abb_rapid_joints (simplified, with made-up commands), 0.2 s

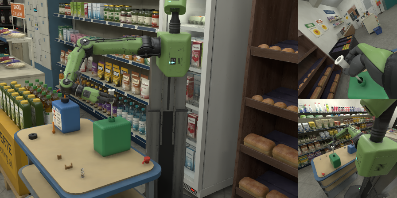R joints -37 94 80 78 134, 351 -373 306, -37 87 -34, 92 39 0, 19, tips 15 30 124, 24 64 125, 6 64 124, -10 43 55. Torso joints 846. Base. Camera 1997 -370 801, -95 11 -29, 11 99 2
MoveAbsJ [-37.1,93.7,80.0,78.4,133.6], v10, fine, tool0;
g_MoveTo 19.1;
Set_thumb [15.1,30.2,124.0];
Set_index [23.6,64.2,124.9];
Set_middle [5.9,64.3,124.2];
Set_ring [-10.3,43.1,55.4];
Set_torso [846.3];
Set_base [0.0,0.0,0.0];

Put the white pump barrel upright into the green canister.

MoveAbsJ [-38.7,89.4,81.0,72.5,132.0], v200, fine, tool0;
g_MoveTo 4.1;
Set_thumb [16.7,43.4,120.1];
Set_index [22.5,56.6,122.5];
Set_middle [5.7,59.3,122.3];
Set_ring [-10.2,43.1,55.3];
Set_base [0.1,0.0,0.0];
